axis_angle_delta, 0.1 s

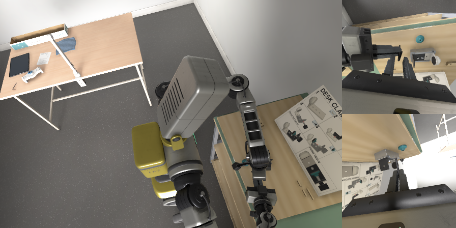R 359 -160 114, 29 86 -42, -95 32 0, 5. L 354 -150 168, 19 -7 -98, 32 95 0, 22. Base. Camera 42 -331 1106, 0 52 -86, 97 -20 -11

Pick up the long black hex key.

right position: 0.0 0.0 0.0; gripper: 0.0
left position: 0.2 -0.1 -0.8; rotation: -0.69 -0.66 -0.28 0.1
base: 0.0 0.0 0.0
